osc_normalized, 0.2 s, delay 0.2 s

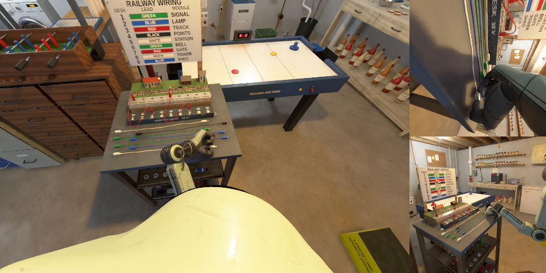R 509 53 6, 18 -76 -62, 97 23 1, 9, tips 22 36 129, 24 76 130, 8 52 89, -13 48 80. Base. Camera 100 15 668, 57 12 -81, 20 -98 0

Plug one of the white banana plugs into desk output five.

[0.000, 0.000, 0.000, 0.000, 0.000, 0.000, 0.87, 0.005, 0.014, -0.001, 0.005, -0.009, 0.005, 0.000, 0.000, 0.000, 0.000, 0.000, 0.000, 0.000, 0.000, 0.000]
